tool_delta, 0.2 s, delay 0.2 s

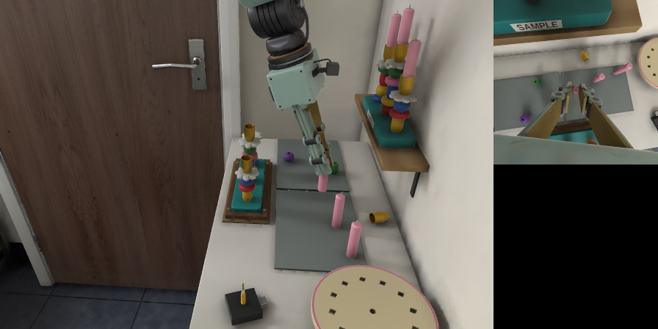R 169 477 747, 33 94 -11, -33 1 -94, 19. Base. Camera 599, 0 54 84, 100 1 0

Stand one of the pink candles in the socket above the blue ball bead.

R457529423499499500494 B500500500
